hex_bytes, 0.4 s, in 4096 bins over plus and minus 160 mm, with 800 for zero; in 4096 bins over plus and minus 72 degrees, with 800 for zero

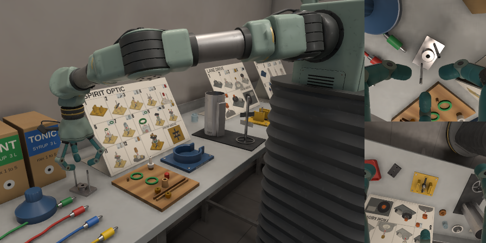R 568 86 1292, 0 100 0, -82 0 -57, 142, tips 0 -82 147, 71 41 147, -71 41 147. L -299 368 704, 0 100 1, -55 -1 83, 41, tips 0 29 133, 25 -14 132, -25 -14 132. Base. Camera 458, 0 32 95, 100 1 0

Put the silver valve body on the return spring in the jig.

80080080080080080000080080080080080080080080080081084F9AB80D8087F2B51800800800800800800800800800800800800
